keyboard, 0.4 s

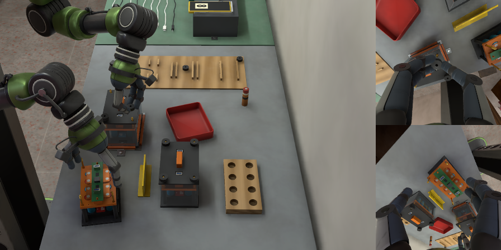R -214 831 730, 0 100 0, -86 0 51, 106, tips 0 -62 145, 12 61 146, -12 61 147. L -157 847 971, 1 100 3, -51 3 -86, 10, tips 0 13 144, 12 -14 146, -12 -14 146. Base. Camera 1004, 0 69 73, 100 0 0

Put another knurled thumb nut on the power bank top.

L> f24 w1 x10
